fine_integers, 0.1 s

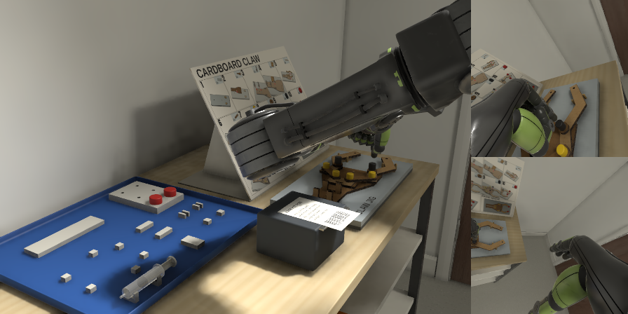R 380 -139 362, 0 0 -100, 100 0 0, 96, tips 15 -12 123, 21 106 124, 4 106 125, -13 107 122, -28 104 102. L 484 69 79, 28 -19 -94, -90 28 -33, 0, tips 21 -44 81, 17 -48 125, 6 -43 75, -10 -40 66, -22 -38 60. Base. Camera -465 675 450, 90 -28 -33, -29 -96 0
38047,-13916,36219,-22212,-22206,28,9600,1497,-1204,12306,2112,10565,12424,396,10633,12532,-1254,10668,12163,-2814,10436,10223,48353,6893,7922,-17435,24170,-4922,0,2087,-4439,8078,1711,-4822,12467,614,-4329,7452,-973,-3981,6605,-2217,-3848,5993,0,0,0

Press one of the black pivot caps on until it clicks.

38032,-13903,36226,-22218,-22214,27,9600,1492,-1200,12307,2112,10562,12425,393,10631,12533,-1256,10666,12164,-2816,10434,10224,48347,6920,7016,-17539,24090,-4904,0,2154,-4450,8103,1674,-4792,12481,612,-4329,7443,-985,-4002,6667,-2215,-3849,5984,-2,5,1
